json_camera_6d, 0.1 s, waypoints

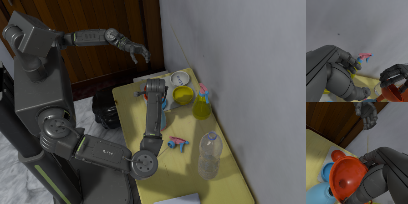R 9 -33 1431, 6 57 82, 0 -82 57, 79, tips 12 -10 103, 18 88 105, 4 75 105, -10 77 102, -23 78 90. L -53 -192 1516, 26 87 -43, -97 25 -8, 37, tips 13 -15 105, 18 -64 106, 4 -64 105, -10 -64 102, -23 -66 92. Base. Camera 2083, -8 -58 -81
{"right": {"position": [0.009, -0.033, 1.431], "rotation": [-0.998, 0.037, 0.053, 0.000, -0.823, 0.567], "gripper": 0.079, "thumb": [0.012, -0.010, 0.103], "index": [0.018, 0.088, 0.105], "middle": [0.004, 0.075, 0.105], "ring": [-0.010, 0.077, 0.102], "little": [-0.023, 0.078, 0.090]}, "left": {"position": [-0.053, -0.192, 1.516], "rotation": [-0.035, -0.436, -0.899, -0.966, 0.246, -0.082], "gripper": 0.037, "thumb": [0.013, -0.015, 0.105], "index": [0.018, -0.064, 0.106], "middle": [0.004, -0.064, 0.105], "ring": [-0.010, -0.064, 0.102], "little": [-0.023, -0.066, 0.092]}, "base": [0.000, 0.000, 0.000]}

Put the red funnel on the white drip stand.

{"right": {"position": [0.005, -0.048, 1.416], "rotation": [-0.977, -0.211, -0.002, 0.188, -0.877, 0.443], "gripper": 0.064, "thumb": [0.012, 0.002, 0.106], "index": [0.018, 0.084, 0.106], "middle": [0.004, 0.069, 0.104], "ring": [-0.010, 0.077, 0.102], "little": [-0.023, 0.079, 0.091]}, "left": {"position": [-0.054, -0.193, 1.516], "rotation": [-0.039, -0.432, -0.901, -0.966, 0.247, -0.077], "gripper": 0.037, "thumb": [0.013, -0.015, 0.105], "index": [0.018, -0.064, 0.106], "middle": [0.003, -0.064, 0.105], "ring": [-0.010, -0.064, 0.102], "little": [-0.023, -0.067, 0.092]}, "base": [0.000, 0.000, 0.000]}
